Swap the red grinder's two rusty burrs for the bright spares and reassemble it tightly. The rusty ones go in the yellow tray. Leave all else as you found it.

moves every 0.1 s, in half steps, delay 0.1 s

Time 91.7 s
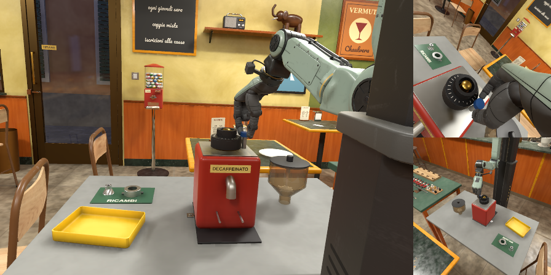C512 R535537451500600499469501595017t520531649i520581650m508553577r486551567e570505345

R498500501502562499500m500499505r500499506
R500500500500562500500m500499506r500499506
R500500500500560500500t500499500r500499506
R500498500500562500500t500503500i500496500m500500508r500499506
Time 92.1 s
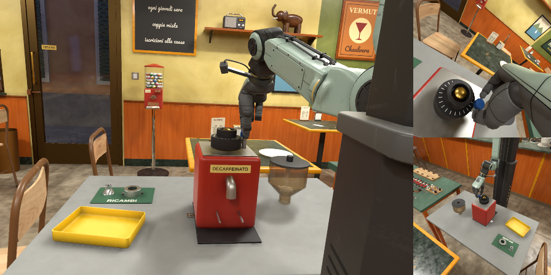C512 R535537451499600500516500599017t520531649i520582650m508552583r486549575e570505346

R498500501499568498500t499504500i500494500m500501507r500499505
R498500501499570498500
R498500501500548500500t500504500i501494500
R500500500500520500500t501504500i501494500
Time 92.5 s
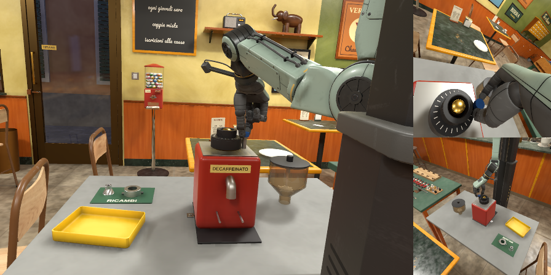C512 R535537451500600501558500582011t519535649i521577650m508553590r486548580e565505353

R500500500497504499500t501502499i501496499
R500500500497496499500t501507498i501492497m500500497r500500497
R500502500498472501500t501511497i501488496m500499496r500500496
R500500500500444500500t501512497
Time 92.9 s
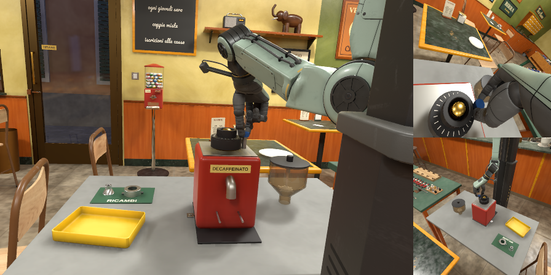C512 R535537451500600499552500585009t519536648i521575650m508553587r486548578e565505353

R501500497500432500500t501512497i502488497m500500496r500500496
R501500497501434502500m500500496
R500500500501436502500m500500496r500500497
R500500500501438502500i502487496m500500496r500501497
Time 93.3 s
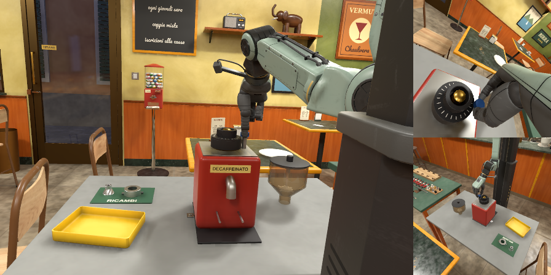C512 R535537451500600499505501600008t520536648i521575650m508552583r486548574e570505346

R500500500501438502500
R500500500502440499500m500500496r500501497
R502500499500440500500
R502500499500440500500m500500497r500501497
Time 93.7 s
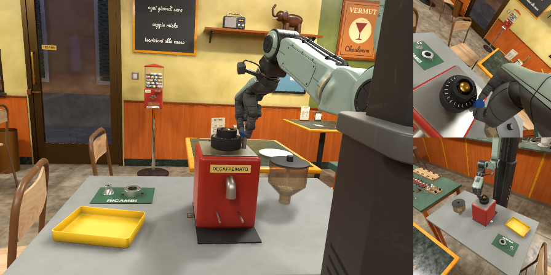C512 R535537451500600500459500591008t520536648i521575650m508552578r486550570e570505346

R500500500501438502500
R500500500500440500500t500509498i502490497m500501499
R499500498498460501500t499504499i501496499r500500501
Rt499500500i500501500m500500501r500499502
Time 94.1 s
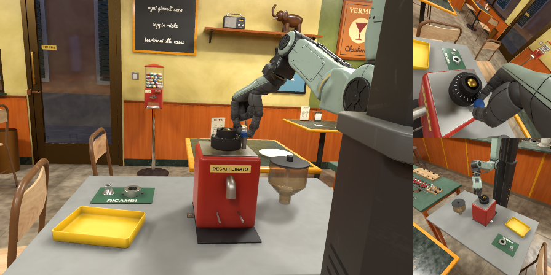C512 R535537451500600500427500568009t520536648i521575650m508553577r486550568e569505352

Rt500499500
R502500499500504500500t500499500i500501500
R502500499500526500500t500499500i500501500
R500502500500550500500t500497500i500502500
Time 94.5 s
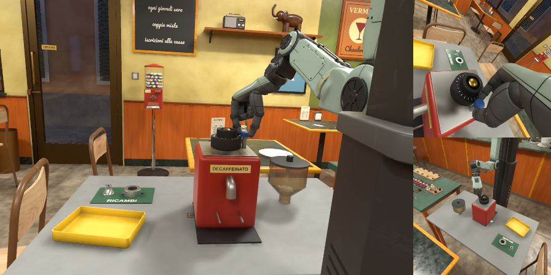C512 R535537451500600500432500573011t520534649i521577650m508553578r486550570e569505351

R500502500500560500500t500496500i499504500
R500500500499562498500t500497500i499505500
R500500500501562497500t500499500i499505500m500500501r500500501
R501500502502562499500i500502500m500501504r500499505
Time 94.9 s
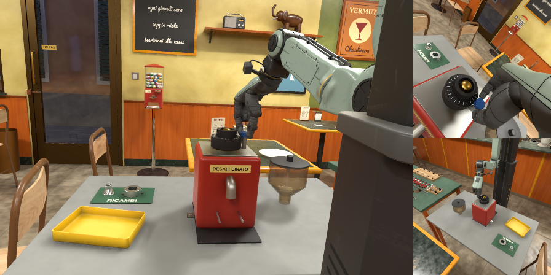C512 R535537451500600499467501594017t520531649i520581650m508553578r486550570e570505346

R500500500500562500500m500500507r500499507
R498500501500562500500m500499509r500499507
R498500501500562500500i500499500m500499508r500500505
R500500500499564498500t499504500i500495500r500500503
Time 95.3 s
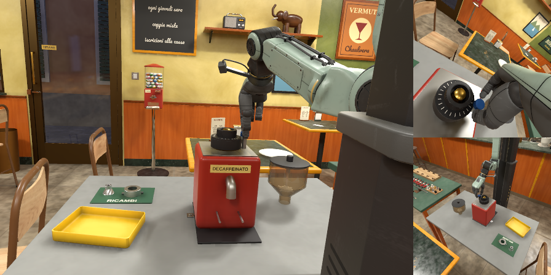C512 R535537451499600500514500599017t520531649i521582650m508552586r487548578e570505345

R500500500499568498500i500494500
R498500501499564498500t499504500i500494500
R498500501500538500500t501504500i501494500
R498500501500514500500t501500500i500498500
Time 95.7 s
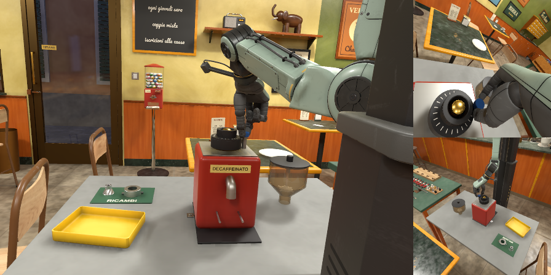C512 R535537451500600501558500581010t518535649i521576651m508552589r486548580e565505354

Rt502504499i501495498m500500499r500500499
Rt502509498i501490497m500500496r500500496
R500500500498492501500t502512497i502488496
R500500500498464501500m500500496r500500496
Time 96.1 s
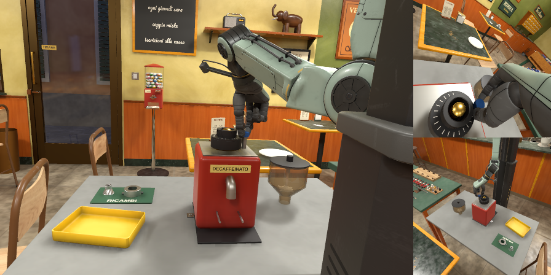C512 R535537451500600500557500582008t519536648i521575650m508552586r486548576e564505354

R500500500500438500500t501512497i502488497m500500496r500500497
R500500500500432500500m500500496r500500497
R500500500500434500500m500500496r500501497
R500500500501436502500i502487496m500500496r500501497
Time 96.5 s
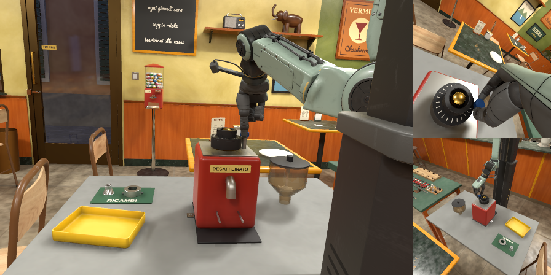C512 R535537451501600499513501599008t519536648i521575650m508552582r487549573e569505347

R500500500501438502500
R499500498501440502500i502488496m500500496r500501497
R501500497501442502500
R502500499500440500500
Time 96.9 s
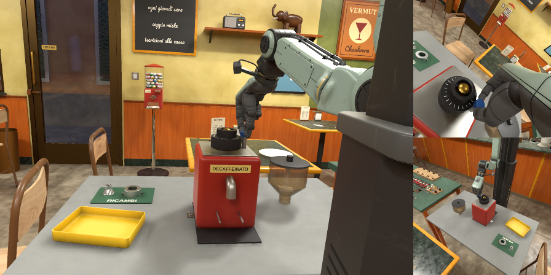C512 R535537451500600500467500594008t519536648i521575650m509552577r486550569e570505345

R500500500500438500500m500502499r500501498
R500500500500438500500
R502500499500444500500t500508498i501492498m500501500r500501499
R502500499500468500500t500502500i500498500m500499500r500500501
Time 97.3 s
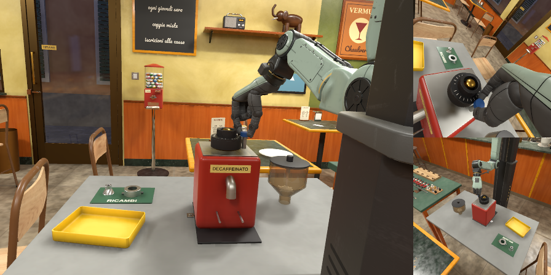C512 R535537451500600500429500570009t520536648i521575650m509554576r486551567e569505352

Rt500499500i500501500r500499501
Rm500499500r500499501
R500502500500510500500t500499500
R500502500500534500500t500499500i500500499
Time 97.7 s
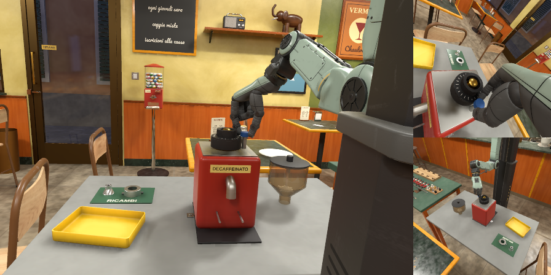C512 R535537451500600500427500568011t520535649i521577650m509553576r486550569e569505352

R500500500498556501500t500496500i500504500
R499500498500562500500t500495500i499505500
R499500498502562499500t500497500i499505500
R500500500500562500500i499502500m500499506r500499505
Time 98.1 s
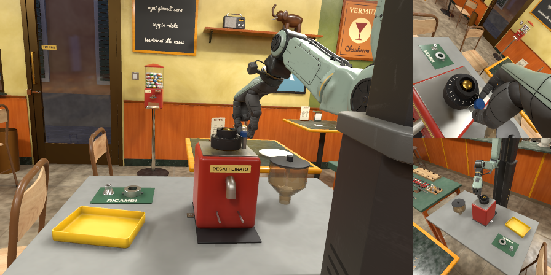C512 R535537451500600500465500594017t519531649i521581650m509553576r486550569e570505345

R501500502500560500500m500498508r500499506
R500500500499560498500m499499509r500498508
R500500500499562498500m499501507r500499506
R498500501502562499500t500502500i500499500m499502506r500500505
